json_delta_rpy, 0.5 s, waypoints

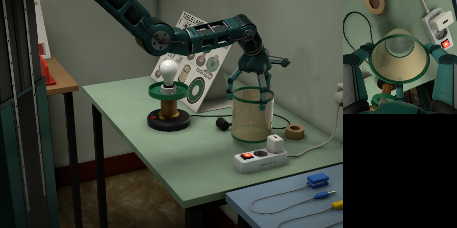R 484 391 953, 0 1 -100, -42 -91 -1, 121, tips 0 -71 154, 58 34 153, -59 34 153. Base. Camera 777 -1230 1605, -30 87 -40, 95 32 0

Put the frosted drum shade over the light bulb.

{"arm": {"position": {"x": -137.5, "y": 25.9, "z": 138.8}, "rotation": {"roll": -0.4, "pitch": 0.1, "yaw": 13.3}, "grip": 0.72, "thumb": {"thumb_x": 0.0, "thumb_y": 5.5, "thumb_z": 0.9}, "index": {"index_x": -11.3, "index_y": -6.6, "index_z": 0.8}, "middle": {"middle_x": 11.6, "middle_y": -7.2, "middle_z": 1.3}}, "base": {"forward": 0.2, "left": 0.0, "turn_left": 0.0}}
